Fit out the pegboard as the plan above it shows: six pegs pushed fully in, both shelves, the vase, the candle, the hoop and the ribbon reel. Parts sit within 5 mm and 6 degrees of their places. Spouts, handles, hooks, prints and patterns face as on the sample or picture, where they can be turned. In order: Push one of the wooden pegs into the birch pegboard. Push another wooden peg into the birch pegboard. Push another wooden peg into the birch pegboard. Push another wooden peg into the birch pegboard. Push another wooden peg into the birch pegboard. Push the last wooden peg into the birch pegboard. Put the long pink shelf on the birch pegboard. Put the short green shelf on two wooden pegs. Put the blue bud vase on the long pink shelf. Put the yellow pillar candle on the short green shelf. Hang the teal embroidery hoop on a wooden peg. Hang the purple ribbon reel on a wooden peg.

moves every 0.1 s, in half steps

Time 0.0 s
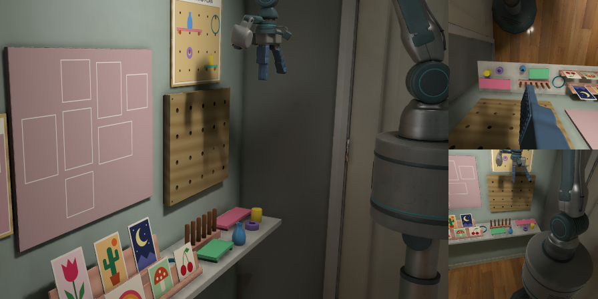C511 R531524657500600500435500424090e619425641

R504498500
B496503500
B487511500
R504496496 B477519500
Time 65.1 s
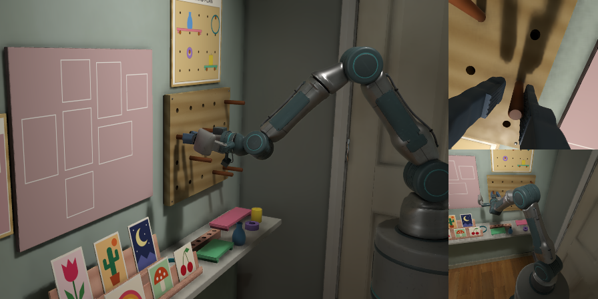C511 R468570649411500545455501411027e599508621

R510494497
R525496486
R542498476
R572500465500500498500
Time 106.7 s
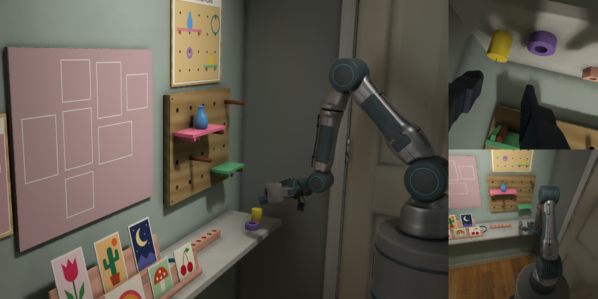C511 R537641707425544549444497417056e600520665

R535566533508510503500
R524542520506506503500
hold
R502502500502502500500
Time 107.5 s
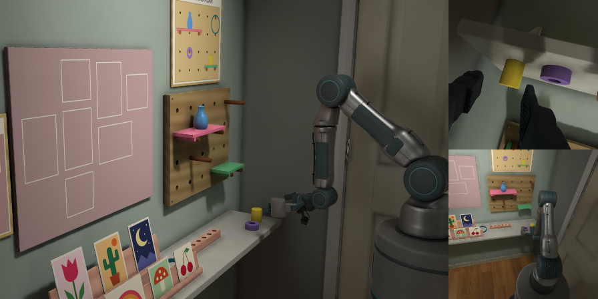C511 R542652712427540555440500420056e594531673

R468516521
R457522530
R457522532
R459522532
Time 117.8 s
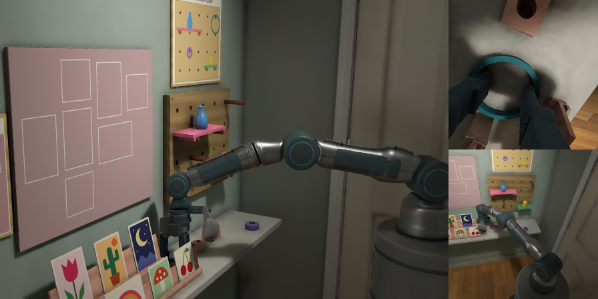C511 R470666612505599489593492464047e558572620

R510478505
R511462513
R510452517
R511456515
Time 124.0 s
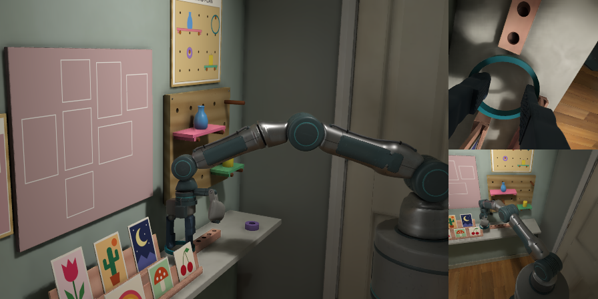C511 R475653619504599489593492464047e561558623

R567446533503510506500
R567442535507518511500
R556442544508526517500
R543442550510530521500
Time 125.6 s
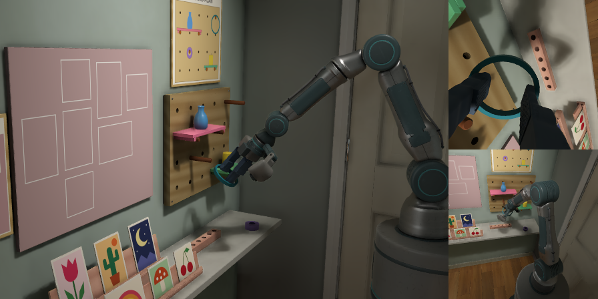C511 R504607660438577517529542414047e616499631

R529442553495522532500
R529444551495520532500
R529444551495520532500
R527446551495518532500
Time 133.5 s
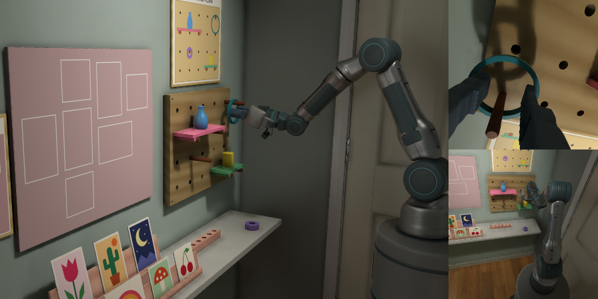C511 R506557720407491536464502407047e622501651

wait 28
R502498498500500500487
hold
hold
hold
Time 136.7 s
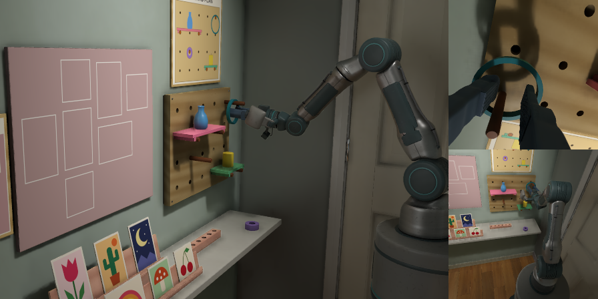C511 R506558720407491536464502407034e622501651

hold
R504496502
R505496507
R520496500
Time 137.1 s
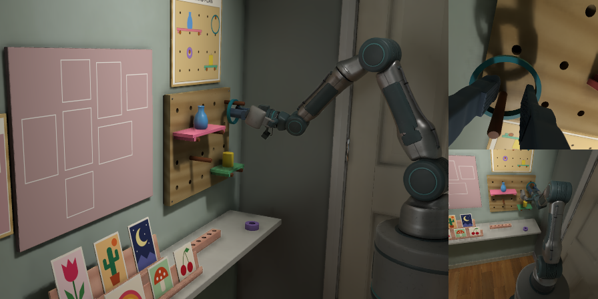C511 R506557721407491536464502407034e622501651

R542496484
R568502466498502498500
R587512454497502492500
R572534459494504483500
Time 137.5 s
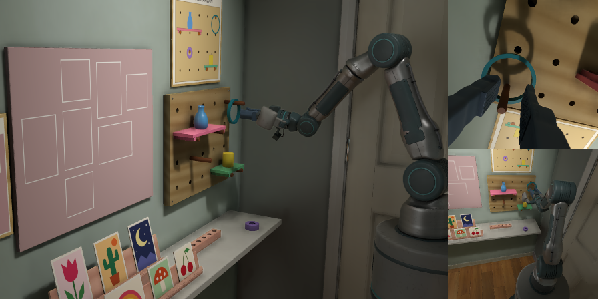C511 R518559715407493537463502407034e630497646

R539558474491508473500
R509576485487510465500
R499580488486510460500
R503578486486508460500
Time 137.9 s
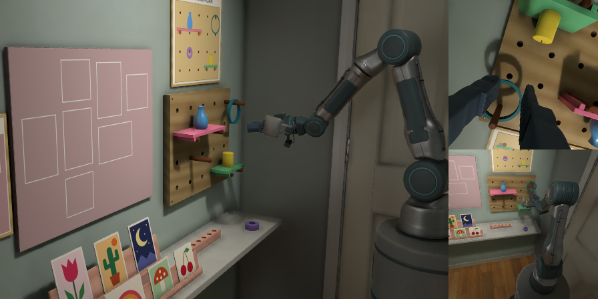C511 R522573711411517542458503409034e633495642

R503578486486506462500
R503578488486506462500
R501578488486506462531
R503578486484504460500
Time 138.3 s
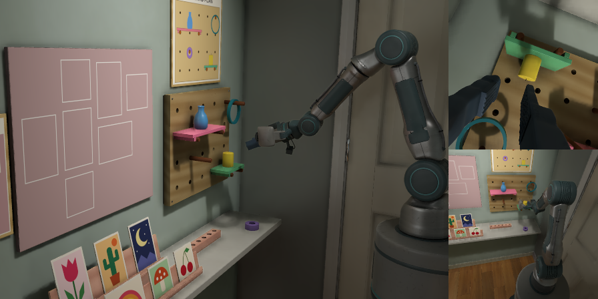C511 R522589709421544543455506411034e630495641

R505578486484504462500
R505576486484504462500
R506576484484504462500
R503574486484504462500
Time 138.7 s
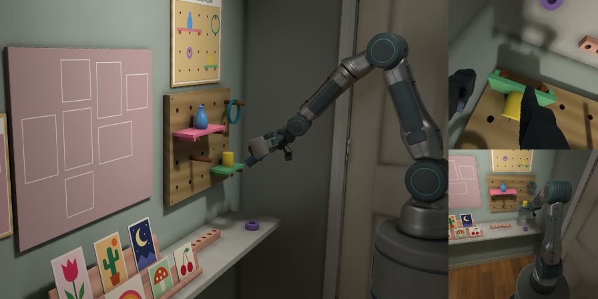C511 R523606707437568538455508411065e624498644

R505572486483504464500
R506572484481502466500
R504570482481502466500
R504568484481502466500
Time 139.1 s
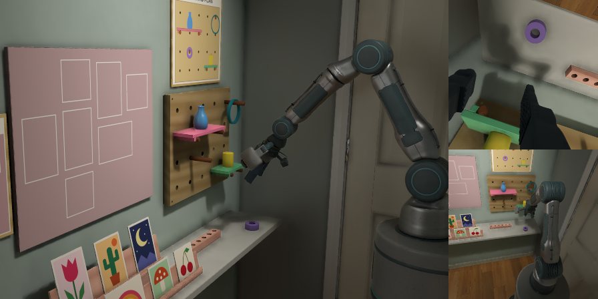C511 R524621704457585529455507411065e614504648

R505568486481502466500
R507568485479500468500
R506568484477500470500
R506566484477502470500
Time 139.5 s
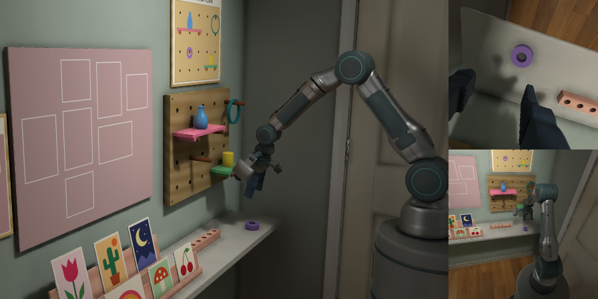C511 R524636701478596516456505411065e602513654

R505566486479502470500
R505556486480500474500
R505544488484500480500
R505524492489500487500
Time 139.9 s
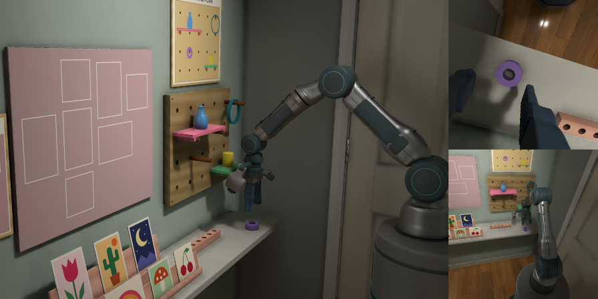C511 R525648698497600502455501411065e592524660

R502510496
hold
hold
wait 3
R504496502
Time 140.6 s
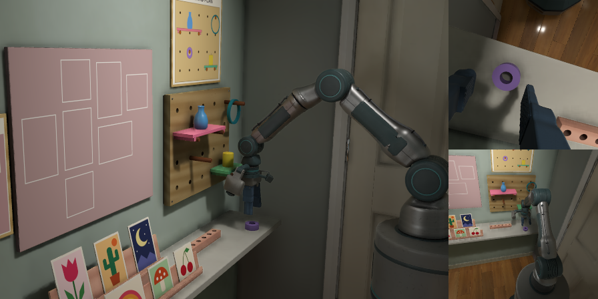C511 R525650698500600500455500411065e590526660

hold
hold
hold
R502520498
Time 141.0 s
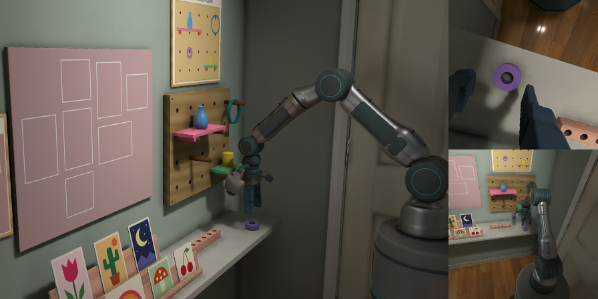C511 R525649698500600500455500411065e590526661

R502544498
R502560500
R504558502
R506550505
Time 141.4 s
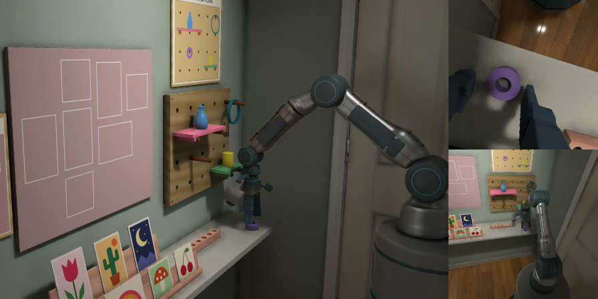C511 R525660698500600500455500411065e587531663

R505538507
R504518504
hold
R502496500
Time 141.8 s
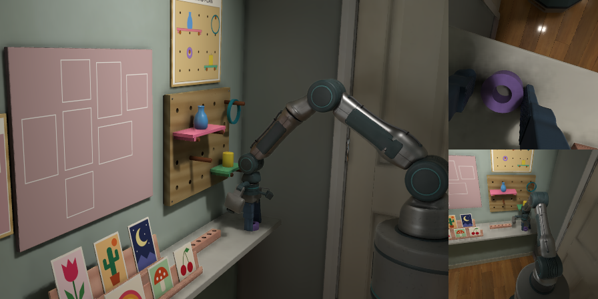C511 R526666699500600500455500410065e585534664

R502496500500500500479
R502498500
hold
hold
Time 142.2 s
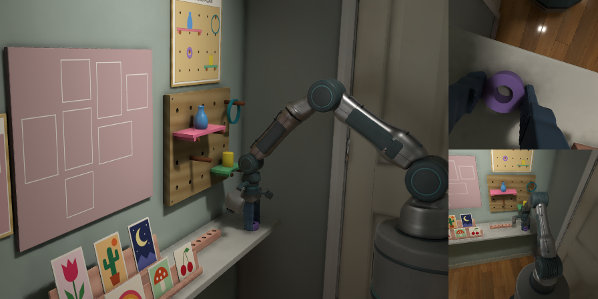C511 R526666699500600500455500410052e585534664

R502494498
R504474496500500502500
R505450494502500504500
R496436484507500515500
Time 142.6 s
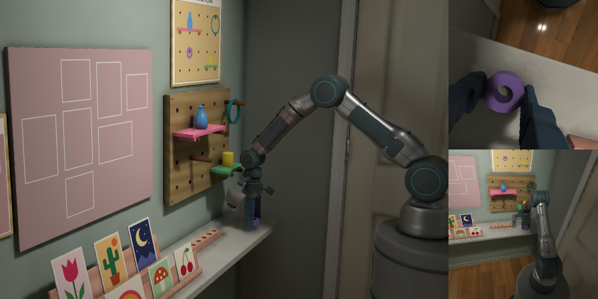C511 R526660699498600501455500411052e587531663

R483434470509500527500
R474436461513500533500
R472440461515500536500
R471442463514500538500
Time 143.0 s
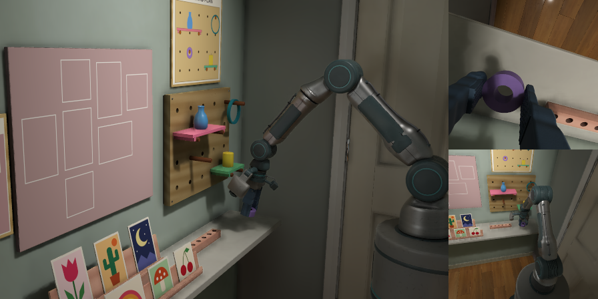C511 R520647691475596511456498410052e595518655

R471442463514500538500
R472440461514500538500
R470440459516500538500
R472440461516500538500
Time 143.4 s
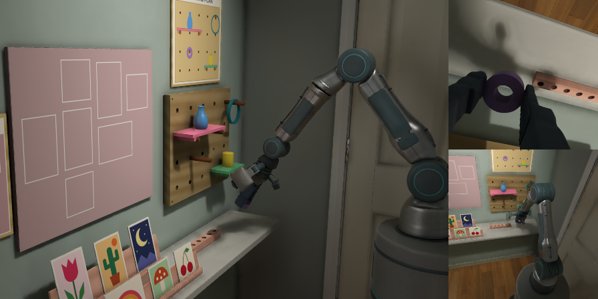C511 R514635683450584521456497410052e603509646

R472440461517500536500
R470440461517500536500
R472440461517500536500
R472440459517500534500
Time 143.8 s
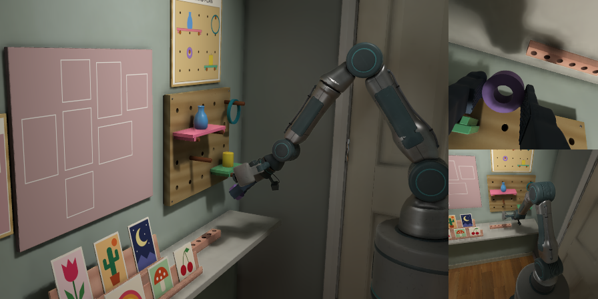C511 R508624676432566530457497410052e607505639

R474438459517500534500
R474438461519500536500
R476438461519500536500
R474438461519500536500
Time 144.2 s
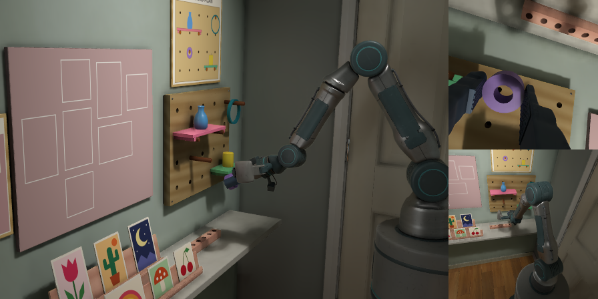C511 R502611667418544538457498410052e607504633

R475438463519500534500
R475440463519502534500
R478440462519502536500
R478440462517502536500
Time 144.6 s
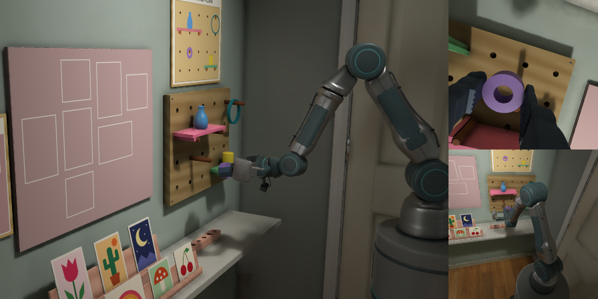C511 R497599660411518543456500410052e604505628

R477444466517502534500
R474456481514502525500
R470472497508502517500
R478486504
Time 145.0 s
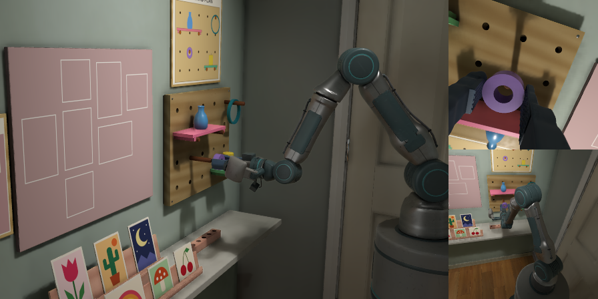C511 R491592657411501545455500411052e598509625

R492494501502500504500
hold
hold
R489498507
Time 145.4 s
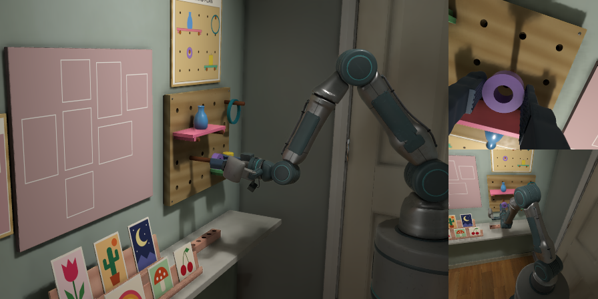C511 R490592656411499545455500411052e597510625

R474498516500502502500
R464498521
R462498522
R462496522
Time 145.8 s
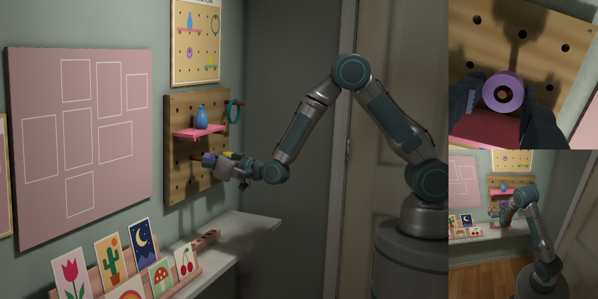C511 R482592661411499546454500411052e593513626

R462496522
R470502517
R483506512
R493504505
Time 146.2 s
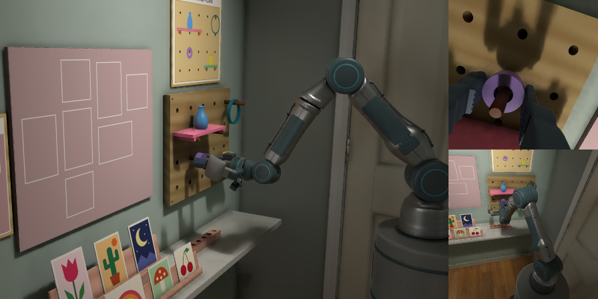C511 R476593664411499546454500411052e589516628

hold
hold
hold
R504498500500500500513
hold
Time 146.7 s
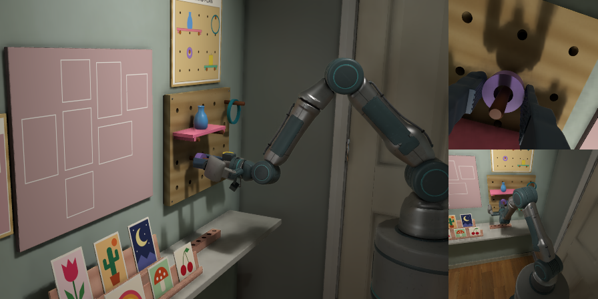C511 R476593664411499546454500411055e589517629

hold
hold
hold
R502496498
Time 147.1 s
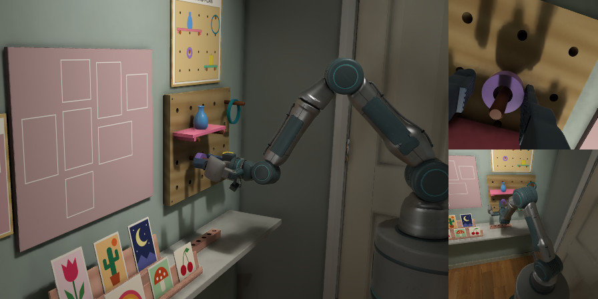C511 R476593664411499546454500411065e589517629

hold
R500496496
hold
R500496496
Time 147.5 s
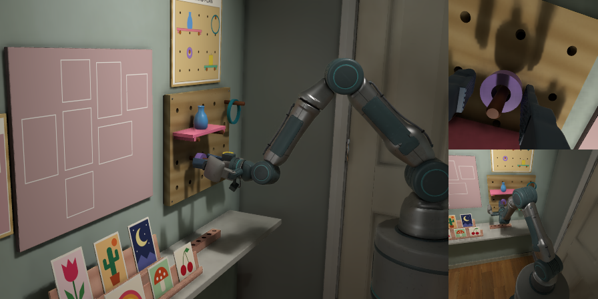C511 R476593663411499546454500411065e589517628

R513494493
R530496485
R555496473
R576496461
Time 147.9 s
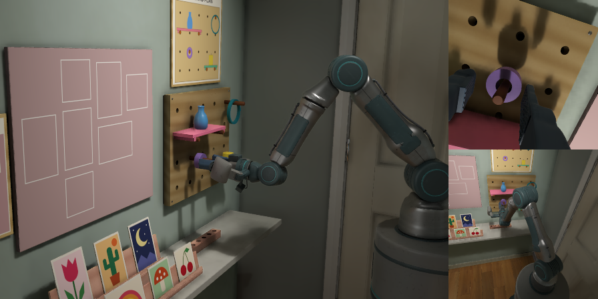C511 R483593659411499546454500411065e591514627

R589494454500500500525
R591496454
R582496460
R565498470
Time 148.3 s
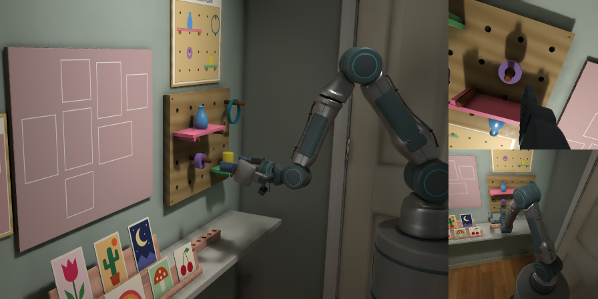C511 R500593650411499545455500411090e599508622

R542498482
hold
hold
R502496500
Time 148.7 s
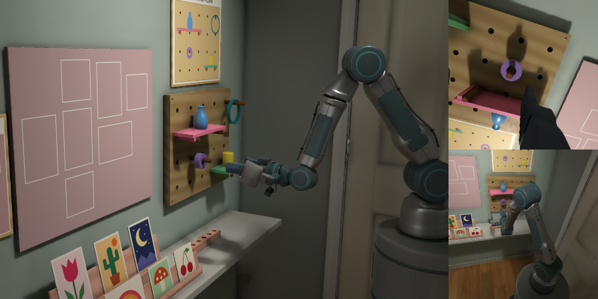C511 R503593649411499546454500411090e600507620

hold
hold
hold
hold
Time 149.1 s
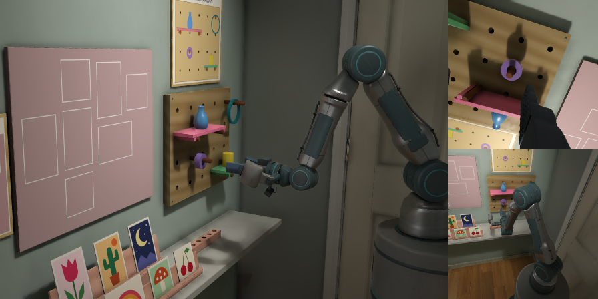C511 R503593649411499546454500411090e601507620

R504496500
hold
hold
hold
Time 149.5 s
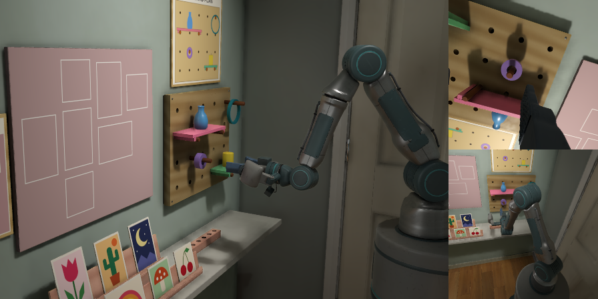C511 R504593649411499546454500411090e601507620

done
